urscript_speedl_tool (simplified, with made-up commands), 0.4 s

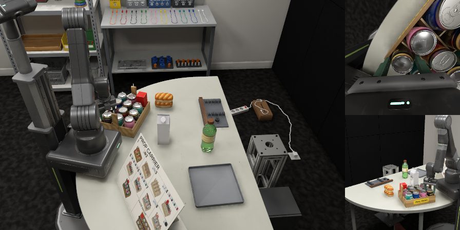R -357 1090 1250, 0 100 0, 88 0 47, 65. Base. Camera 1184, 1 65 76, 100 -2 0

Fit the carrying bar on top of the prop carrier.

speedl(in_tool([-0.003, 0.010, -0.096, 0.01, 0.01, 0.00]), a=5)
rq_move(122)
set_base([0.000, 0.000, 0.000])
